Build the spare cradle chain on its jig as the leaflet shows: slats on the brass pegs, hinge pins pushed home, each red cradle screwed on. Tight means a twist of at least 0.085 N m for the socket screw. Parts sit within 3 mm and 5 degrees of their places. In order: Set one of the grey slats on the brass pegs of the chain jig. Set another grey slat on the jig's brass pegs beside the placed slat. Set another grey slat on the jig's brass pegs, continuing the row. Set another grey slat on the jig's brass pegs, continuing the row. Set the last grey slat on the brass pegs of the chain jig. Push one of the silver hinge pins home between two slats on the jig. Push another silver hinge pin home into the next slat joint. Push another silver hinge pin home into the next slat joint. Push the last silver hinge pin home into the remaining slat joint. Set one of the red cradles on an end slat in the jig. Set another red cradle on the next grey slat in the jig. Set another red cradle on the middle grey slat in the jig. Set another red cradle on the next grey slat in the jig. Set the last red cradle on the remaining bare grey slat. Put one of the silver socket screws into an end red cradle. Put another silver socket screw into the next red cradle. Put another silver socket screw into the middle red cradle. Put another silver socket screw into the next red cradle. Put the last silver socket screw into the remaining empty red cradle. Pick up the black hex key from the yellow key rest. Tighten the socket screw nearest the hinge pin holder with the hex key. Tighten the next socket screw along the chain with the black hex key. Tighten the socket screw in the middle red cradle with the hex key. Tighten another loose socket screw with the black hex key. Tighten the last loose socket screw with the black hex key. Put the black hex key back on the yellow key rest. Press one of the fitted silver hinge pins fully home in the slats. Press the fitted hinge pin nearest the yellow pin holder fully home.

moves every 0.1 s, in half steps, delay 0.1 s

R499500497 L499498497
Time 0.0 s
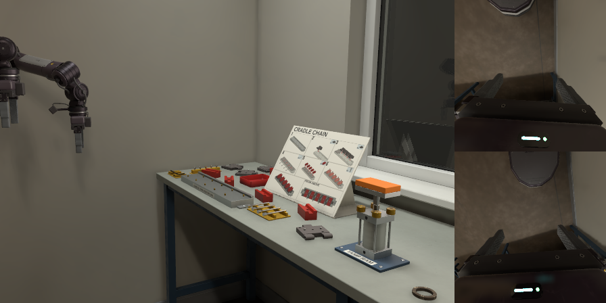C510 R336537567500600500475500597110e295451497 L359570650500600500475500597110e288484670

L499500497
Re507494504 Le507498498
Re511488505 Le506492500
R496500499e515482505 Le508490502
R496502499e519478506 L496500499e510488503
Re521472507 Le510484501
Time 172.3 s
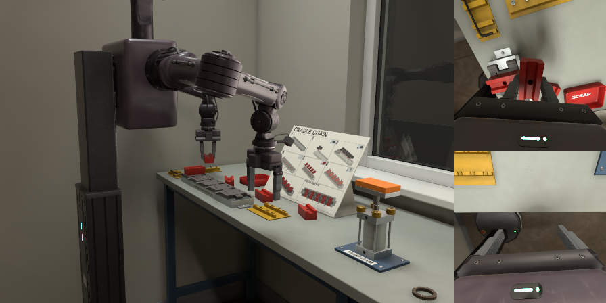C510 R523587553499600500554500416110e490501491 L477593728500600501599500515041e408501733

L489498446498560499500e506492500
L489498446500560500500
L489500446500560500500
L491500449500558500500
L491500449498556499500
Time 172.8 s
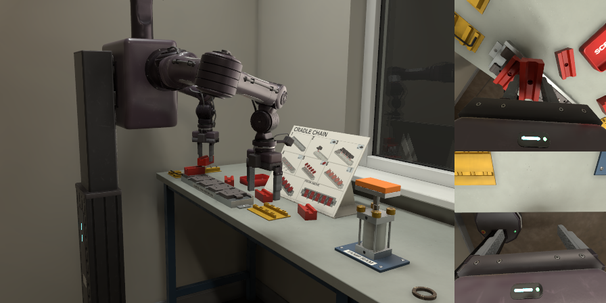C510 R523587553499600500554500416110e490501491 L475593712500600500588500453041e409500733

L490504451498556499500
L491514455500552500500
L492524460500544500500
L494528471500532500500e521504498
L495528484500518500500
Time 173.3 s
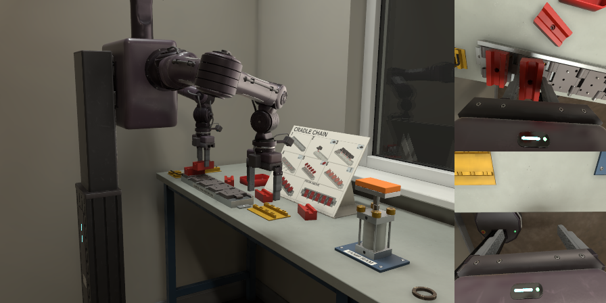C510 R523587553499600500554500416110e490501491 L473597699500600500554500416041e413501733

L497520495
hold
L497500501
L497498501500502500500
hold
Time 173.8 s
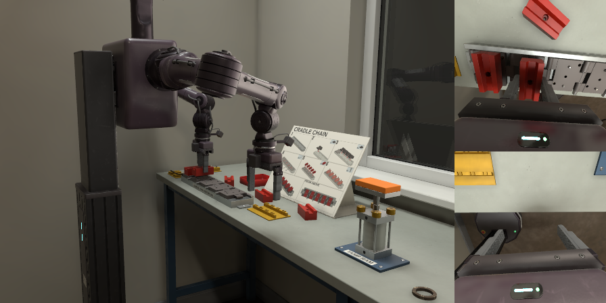C510 R523587553499600500554500416110e490501491 L472601697500600500547500412041e415502732

hold
L500500500
L500506500
L500508500
L499508502
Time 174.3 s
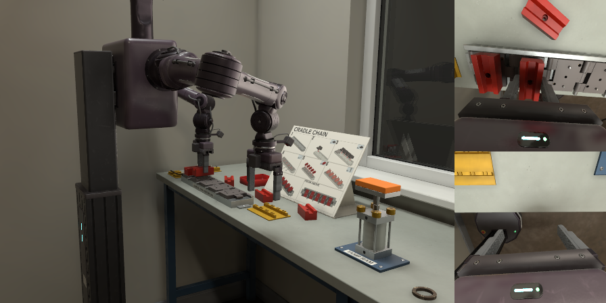C510 R523587553499600500554500416110e490501491 L473602697500600500547500411041e415503732

L497508501
L496508499
L498508499
L498508499
L498506499
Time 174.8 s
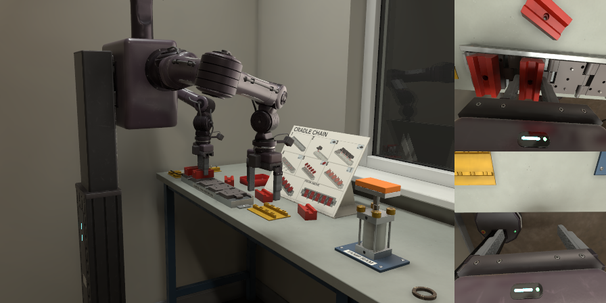C510 R523587553499600500554500416110e490501491 L473605697500600500547500412041e416504732

hold
hold
L498502499500502500519
hold
hold
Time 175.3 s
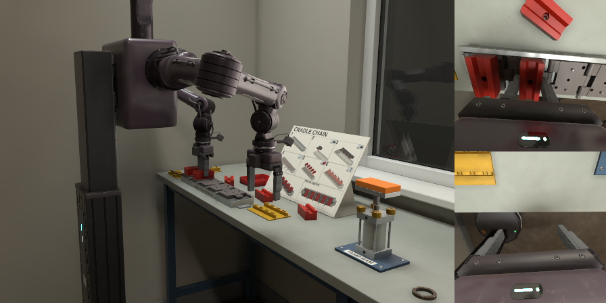C510 R523587553499600500554500416110e490500491 L473605697500600501546501411041e416504732

hold
hold
hold
L497494501
L496486501
